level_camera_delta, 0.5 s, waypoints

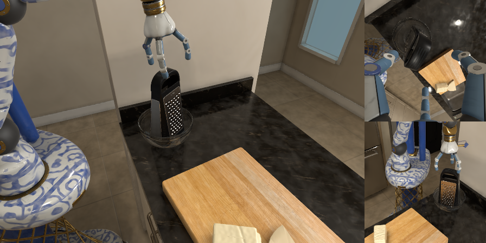R -48 320 704, 17 99 0, 81 -14 -57, 120, tips 0 -69 147, 59 34 147, -58 34 147. Camera 650, -1 61 79, 100 1 0

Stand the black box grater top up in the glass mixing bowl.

R460446481500500500506t500497500i503501499m497502499
